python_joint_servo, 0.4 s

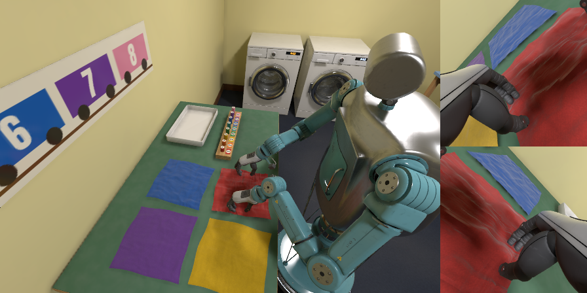R joints 30 21 -52 113 1 -87 55, 455 -85 15, 1 0 -100, 100 1 1, 35, tips 15 20 124, 21 70 125, 4 70 125. L joints 26 23 -46 116 0 -86 50, 453 114 15, 1 0 -100, -100 -1 -1, 34, tips 15 -22 124, 21 -71 126, 4 -71 126. Torso joints 288. Base. Camera 435 641 818, 15 -74 -66, -98 -20 1
right.servo_j([0.530, 0.364, -0.904, 1.972, 0.010, -1.519, 0.951])
right.gripper.move(0.035)
right.move_thumb(0.015, 0.020, 0.124)
right.move_index(0.021, 0.070, 0.125)
right.move_middle(0.004, 0.070, 0.125)
left.servo_j([0.446, 0.399, -0.796, 2.023, 0.006, -1.503, 0.879])
left.gripper.move(0.034)
left.move_thumb(0.015, -0.022, 0.124)
left.move_index(0.021, -0.071, 0.126)
left.move_middle(0.004, -0.071, 0.126)
torso.move(0.288)
base.move(0.000, 0.000, 0.000)

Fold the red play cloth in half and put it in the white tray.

right.servo_j([0.527, 0.364, -0.906, 1.960, 0.006, -1.507, 0.953])
right.gripper.move(0.011)
right.move_thumb(0.015, 0.031, 0.123)
right.move_index(0.020, 0.064, 0.124)
right.move_middle(0.004, 0.068, 0.124)
left.servo_j([0.444, 0.398, -0.797, 2.010, 0.005, -1.492, 0.879])
left.gripper.move(0.037)
left.move_thumb(0.015, -0.019, 0.125)
left.move_index(0.021, -0.070, 0.126)
left.move_middle(0.004, -0.073, 0.126)
